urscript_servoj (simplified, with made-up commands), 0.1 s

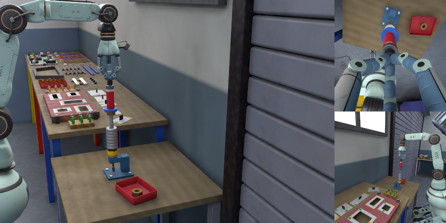R joints 13 -2 85 2 86 104, 397 -81 441, 0 0 -100, -45 -89 0, 0, tips 0 -8 146, 8 3 146, -7 3 146. Torso joints 166. Base. Camera -319 -1431 753, 57 77 -29, 80 -60 0
servoj([0.2214, -0.0305, 1.4750, 0.0376, 1.5088, 1.8215])
rq_move(254)
set_thumb([0.000, -0.008, 0.146])
set_index([0.008, 0.003, 0.146])
set_middle([-0.007, 0.003, 0.146])
set_torso([0.166])
set_base([0.000, 0.000, 0.0000])

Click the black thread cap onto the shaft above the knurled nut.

servoj([0.2200, -0.0245, 1.5045, 0.0398, 1.4769, 1.8215])
rq_move(255)
set_thumb([0.000, -0.005, 0.145])
set_index([0.003, 0.002, 0.144])
set_middle([-0.002, 0.001, 0.144])
set_base([0.000, 0.000, 0.0001])
